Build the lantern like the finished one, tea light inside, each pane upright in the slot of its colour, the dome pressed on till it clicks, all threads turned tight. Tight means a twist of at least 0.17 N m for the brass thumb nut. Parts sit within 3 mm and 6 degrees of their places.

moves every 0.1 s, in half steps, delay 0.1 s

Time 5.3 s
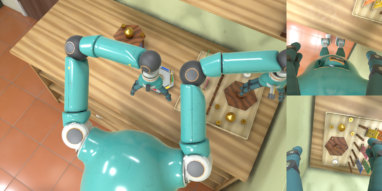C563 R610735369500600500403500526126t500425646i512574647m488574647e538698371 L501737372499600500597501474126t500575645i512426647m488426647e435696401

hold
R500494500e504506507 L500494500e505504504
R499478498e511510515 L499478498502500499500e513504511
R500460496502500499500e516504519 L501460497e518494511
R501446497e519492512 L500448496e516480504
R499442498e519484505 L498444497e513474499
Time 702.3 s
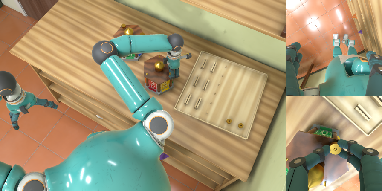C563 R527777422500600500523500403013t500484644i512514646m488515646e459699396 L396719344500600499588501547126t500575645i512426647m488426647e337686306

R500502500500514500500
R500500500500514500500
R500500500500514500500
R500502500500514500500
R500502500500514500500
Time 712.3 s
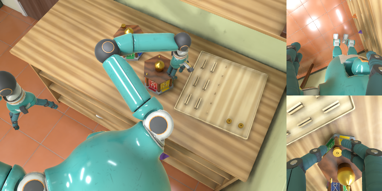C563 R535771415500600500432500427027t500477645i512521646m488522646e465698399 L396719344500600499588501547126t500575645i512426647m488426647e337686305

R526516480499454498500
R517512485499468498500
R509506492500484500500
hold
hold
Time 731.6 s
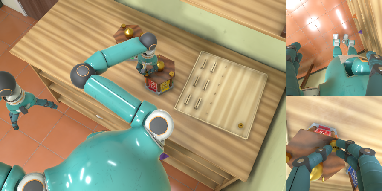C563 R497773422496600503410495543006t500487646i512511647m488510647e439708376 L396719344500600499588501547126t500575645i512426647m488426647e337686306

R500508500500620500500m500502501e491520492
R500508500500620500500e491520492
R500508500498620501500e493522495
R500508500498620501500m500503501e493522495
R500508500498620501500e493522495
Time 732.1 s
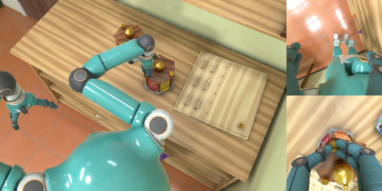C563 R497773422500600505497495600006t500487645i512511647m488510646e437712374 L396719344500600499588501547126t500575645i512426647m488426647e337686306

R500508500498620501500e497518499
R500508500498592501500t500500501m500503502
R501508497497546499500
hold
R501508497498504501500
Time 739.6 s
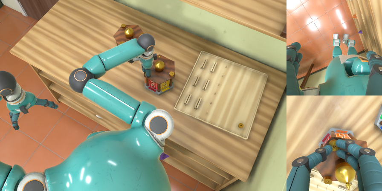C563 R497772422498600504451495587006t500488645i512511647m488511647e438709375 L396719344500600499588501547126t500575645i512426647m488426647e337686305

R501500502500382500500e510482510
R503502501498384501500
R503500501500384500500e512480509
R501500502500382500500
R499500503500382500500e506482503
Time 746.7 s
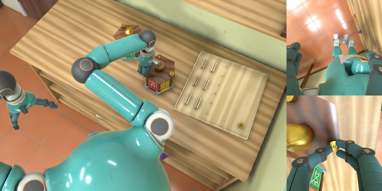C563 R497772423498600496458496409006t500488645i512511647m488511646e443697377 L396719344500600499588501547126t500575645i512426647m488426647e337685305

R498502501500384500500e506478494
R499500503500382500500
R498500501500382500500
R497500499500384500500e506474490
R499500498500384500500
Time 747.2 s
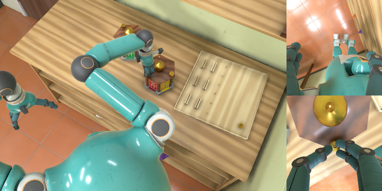C563 R497773423503600497561496421006t500488645i512511647m488511646e445691375 L396719344500600499588501547126t500575645i512426647m488426647e337685305

R499500498500382500500e512466489
R499502498500384500500
R499500498500384500500
R499500498500390500500
R499508498500432500500
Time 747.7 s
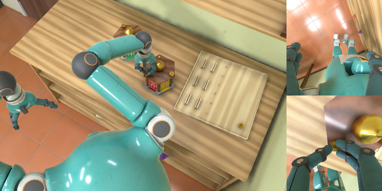C563 R497773422504600501599496516006t500488645i512511647m488511646e449682373 L396719344500600499588501547126t500575645i512426647m488426647e337686305

R500510500500484500500e493514504
R501508502500544500500e461564504
R501508502500592500500e452592509
R498508501500614500500i500502501m500501501e469576511
R498508501498620501500i500503501
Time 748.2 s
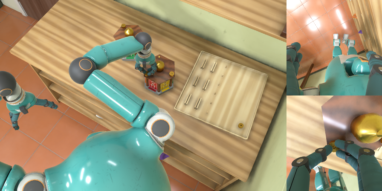C563 R497773423505600499596495472005t500488645i512509646m488511646e442695374 L395720344500600499588501547126t500575645i512426647m488426647e337686306

R501508502499620503500i500501501
R500510500501620502500i500502501
R500508500500620500500
R500510500500620500500i500503501m500500501e500524512
R500510500500620500500e501518509
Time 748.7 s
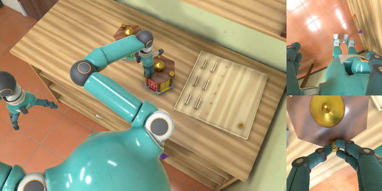C563 R497773422501600496508496400005t500488645i512510646m488511646e441702377 L396719344500600499588501547126t500575645i512426647m488426647e337686305

R500510500500620500500i500503501
R500510500500622500500i500503501
R500510500500620500500i500504501
R500510500500620500500i500504502e498516504
R500510500500620500500m500500502e496514500
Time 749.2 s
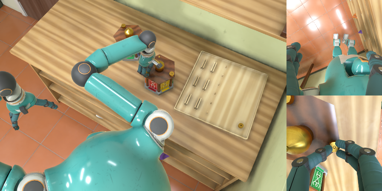C563 R497773422497600497421496438005t500488645i512510646m488511646e441705378 L396719344500600499588501547126t500575645i512426647m488426647e337686305

R500508500500620500500i500504502e495516499
R500510500500620500500e494518497
R500510500499620498500e494510494
R500510500499620498500i500499499e492510491
R500510500500620500500i500498499m500502501e491516492
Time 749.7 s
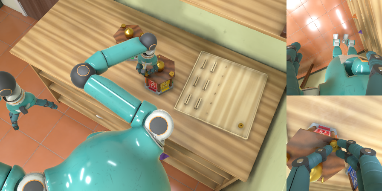C563 R497773422496600502409495541006t500488645i512513648m488510646e440707377 L396719344500600499588501547126t500575645i512426647m488426647e337685305

R500510500498620501500e489522493
R500510500497620499500e493524495
R499510498497620499500i500499500m500503502e491522492
R499510498498620501500t500500501e492522493
R499510498498622501500m500504502e493522495
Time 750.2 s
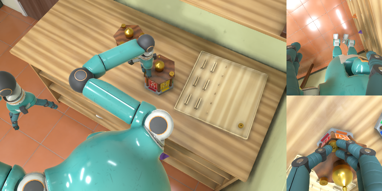C563 R497773422500600505506495600005t500488645i512511647m488510646e437711374 L396719344500600499588501547126t500575645i512426647m488426647e337686305

R500510500498620501500t500500501e496518498
R500510500498612501500
R500510500498572501500
R500510500500528500500
Rm500504502
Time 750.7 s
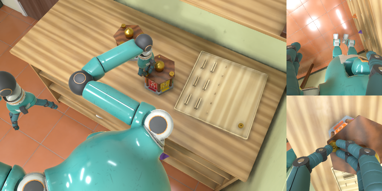C563 R497773422503600504564495576005t500488646i512511647m488510646e436714374 L396719344500600499588501547126t500575645i512426647m488426647e337686305

hold
R500510500498502501500
R500504500t500499500
R500498500498494501500
R499496498500456500500m500504502
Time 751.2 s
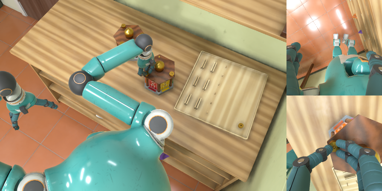C563 R497773422503600504563496577006t500488646i512511647m488512647e437714374 L396719344500600499588501547126t500575645i512426647m488426647e337686305

R499498498500414500500m500502501e503486501
R501500497500394500500m500498499
R502500499500390500500e505484504
R503500501500390500500
R501500502499388498500e509482508
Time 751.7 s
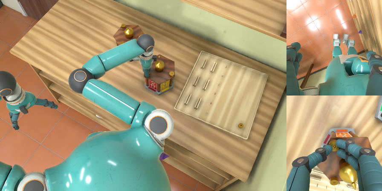C563 R497773422498600504467495594007t500488646i512511647m488512647e438710375 L396719344500600499588501547126t500575645i512426647m488426647e337685305

R500502500499390498500
R500500500500390500500
R503500501500390500500e508480507
R503500501500388500500
R501500502500390500500
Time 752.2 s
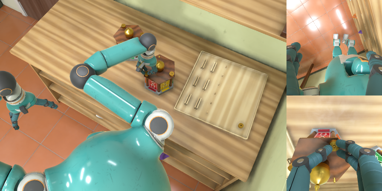C563 R497773422496600501402496520007t500488646i512511647m488512647e440705377 L396719344500600499588501547126t500575645i512426647m488426647e337685305

R500502500500390500500e507486505
R501500502500390500500
R501500502499390498500e508480502
R498502501499388498500
R498500501500390500500
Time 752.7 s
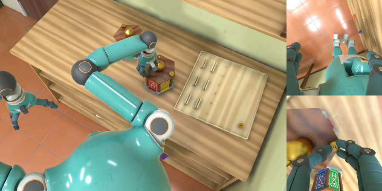C563 R497773422497600497426496433007t500488646i512511647m488512647e442701378 L396719344500600499588501547126t500575645i512426647m488426647e337686305

R498500501500390500500
R501502502500398500500e506484499
R500506500500436500500
R500510500500482500500
R500510500500534500500
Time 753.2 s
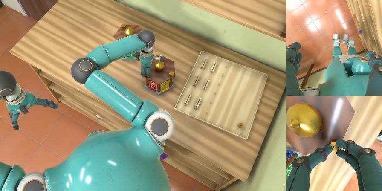C563 R497774422499600496482496402006t500488646i512511647m488511646e443699377 L396719344500600499588501547126t500575645i512426647m488426647e337685305

R500510500500572500500
R500510500500590500500
R500510500500594500500e498514504
R502510499500594500500m500500501
R502510499500594500500t500501500
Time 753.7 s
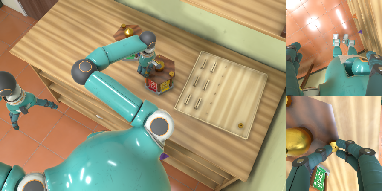C563 R497774422496600498421496438006t500487646i512511647m488511646e442702378 L396719344500600499588501547126t500575645i512426647m488426647e337686305

R500510500499594498500
R500510500497588499500
R500510500500556500500
R502510499500524500500
hold
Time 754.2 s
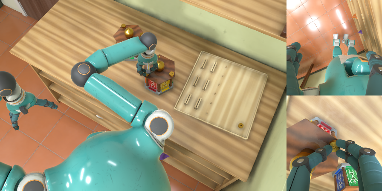C563 R497774422496600500400496492006t500488646i512511647m488511646e441705377 L396719344500600499588501547126t500575645i512426647m488426647e337686305

hold
R501500502t500496500i500504500m500505502
R501494502t500488500i500511500m500514502e502490499
R501494502500500496500t500488500m500516501
R500496500499500491500t500492500m500509499
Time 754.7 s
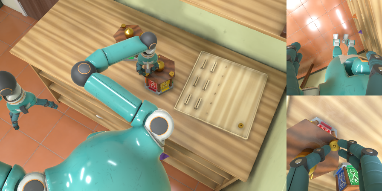C563 R498773422498600500400498492027t500478646i512520647m488523648e441704377 L396719344500600499588501547126t500575645i512426647m488426647e337686305

Rm500502499
Rm500498499
hold
hold
hold
hold
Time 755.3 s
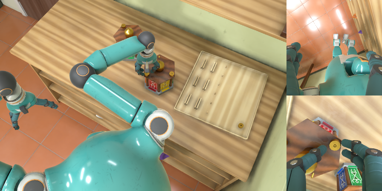C563 R497773422500600500400500493029t500476646i512522647m488523647e440705376 L396719344500600499588501547126t500575645i512426647m488426647e337686305

R500508500
R500518500
R500520500
R500516500
R501510497
hold
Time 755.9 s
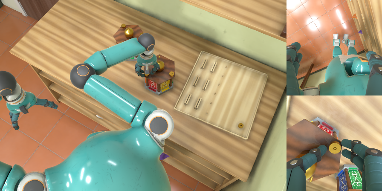C563 R497776422500600500400500493029t500476646i512522647m488522647e439707377 L396719344500600499588501547126t500575645i512426647m488426647e337686305

R500500500
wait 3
Rt500505500i500494500m500495500
R501498502502500499500
Rt500505500m500495500
R500498500t500505500i500496500m500495500
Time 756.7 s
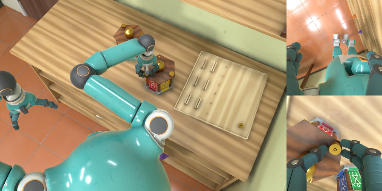C563 R498776422500600500400500493021t500480646i512518647m488519647e439707376 L396719344500600499588501547126t500575645i512426647m488426647e337686305

R500500500500508500500t500505498i500496498m500496499
R500500500500518500500t500511495i500490496m500492497
R500502500500522500500t500518491i500485494m500486494
R500502500500522500500t500519491i500485494m500486494
R500500500500520500500t500516493i500487495m500488495
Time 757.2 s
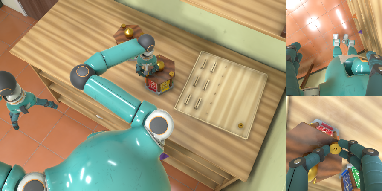C563 R498776422500600501400500505013t500484644i512515646m488515646e439708376 L396719344500600499588501547126t500575645i512426647m488426647e337686305

R500500500500520500500t500517492i500485494m500487495
R500500500500520500500t500518492m500486495
R500500500500520500500
R500500500499518498500i500485494
R500500500499516498500
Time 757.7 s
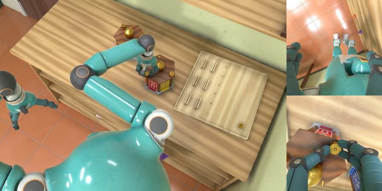C563 R498776422500600500403500525013t500485644i512515646m488515646e439709376 L396719344500600499588501547126t500575645i512426647m488426647e337686305

R500500500500516500500
R500500500500514500500
R500500500500514500500
R500500500500514500500e503494501
R500500500500514500500
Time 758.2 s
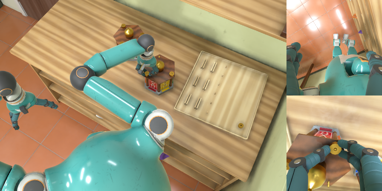C563 R498776422500600500407500538013t500485644i512514646m488515646e439709376 L396719344500600499588501547126t500575645i512426647m488426647e337686305

R500500500500514500500
R500500500500514500500
R500500500500514500500
R500500500500514500500
R500500500500514500500
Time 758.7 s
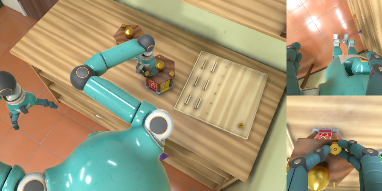C563 R498776422500600500412500548013t500484644i512514646m488515646e439709376 L396719344500600499588501547126t500575645i512426647m488426647e337686305

R500500500500516500500
R500500500500516500500
R500500500500514500500
R500500500500514500500
R500500500500514500500
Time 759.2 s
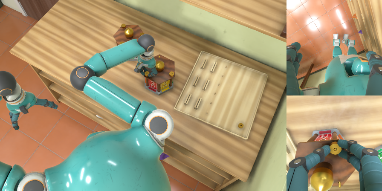C563 R498776422500600500420500559013t500484644i512514646m488515646e439710376 L396719344500600499588501547126t500575645i512426647m488426647e337686305

R500500500500514500500
R500500500500514500500
R500500500500514500500
R500500500500514500500
R498500501499516498500
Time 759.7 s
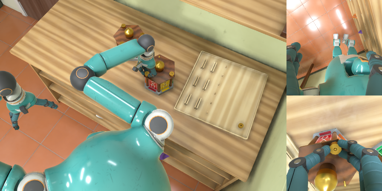C563 R497776422500600500428500569013t500484644i512514646m488515646e439711376 L396719344500600499588501547126t500575645i512426647m488426647e337686305

R498500501499516498500
R500500500500514500500
R500500500500514500500
R500500500500514500500
R500500500500514500500
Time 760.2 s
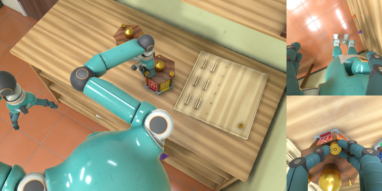C563 R497776422500600500438500579013t500484644i512514646m488515646e438711376 L396719344500600499588501547126t500575645i512426647m488426647e337686305

R500500500500516500500
R500500500500516500500
R500500500500516500500e499496498
R500500500500514500500
R500500500500514500500
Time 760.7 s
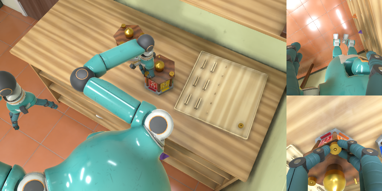C563 R497776422500600500449500586013t500484644i512514646m488515646e438711376 L396719344500600499588501547126t500575645i512426647m488426647e337686305

R500500500500516500500
R500500500500516500500
R500500500500514500500
R500500500500514500500
R500500500500516500500
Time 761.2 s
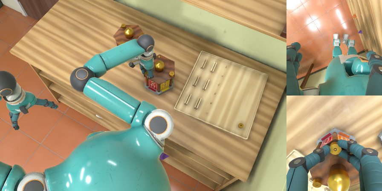C563 R497776422500600500461500592013t500484644i512514646m488515646e438712376 L396719344500600499588501547126t500575645i512426647m488426647e337686305

R500500500500516500500
R500500500500516500500
R500500500500514500500
R500500500500514500500
R500500500500516500500
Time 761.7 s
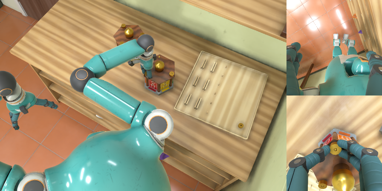C563 R497776422500600500472500596013t500484644i512514646m488515646e438712376 L396719344500600499588501547126t500575645i512426647m488426647e337686305

R500500500500516500500m500485494
R500500500500516500500
R500500500500516500500
R500500500500516500500
R500500500500514500500
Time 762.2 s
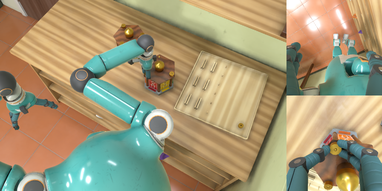C563 R497776422500600500486500599013t500484645i512514646m488515646e438713376 L396719344500600499588501547126t500575645i512426647m488426647e337686305

R500500500500514500500
hold
hold
Rt500514494i500490496m500488495
R501500502500498500500t500505498i500497499m500496499e504490502
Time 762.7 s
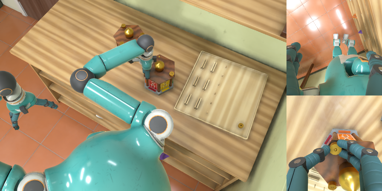C563 R497776422500600500492500600013t500484645i512514646m488515646e438713376 L396719344500600499588501547126t500575645i512426647m488426647e337686305

R501500502500496500500t500499500i500501500m500501500e504490502
R500500500500494500500t500498500i500502500m500502500
R500498500500488500500t500497500i500503500m500503500
R502496499500484500500t500497500i500504500m500504500
R503492501500484500500t500497500
